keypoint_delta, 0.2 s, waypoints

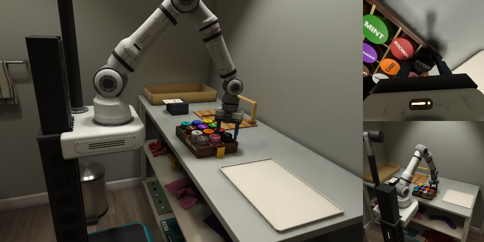R 215 431 962, 0 100 0, 92 0 -39, 64. Base. Camera 497, 1 36 93, 100 -4 0

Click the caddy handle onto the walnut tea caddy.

R500483500
